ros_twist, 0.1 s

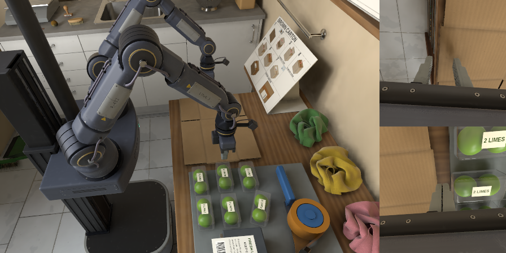R 498 -159 927, 0 -5 -100, -1 -100 5, 0. L 504 260 888, 0 -20 -98, -1 -98 20, 36. Base. Camera 351 -725 1657, 4 71 -71, 99 -10 -5

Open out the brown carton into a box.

right_twist: {linear: {x: 0.002, y: -0.005, z: -0.106}, angular: {x: 0.00, y: 0.00, z: 0.00}}
right_gripper: {position: 0.005}
left_twist: {linear: {x: 0.005, y: -0.005, z: -0.011}, angular: {x: 0.00, y: 0.00, z: 0.00}}
left_gripper: {position: 0.036}
cmd_vel: {linear: {x: 0.000, y: 0.000}, angular: {z: 0.00}}
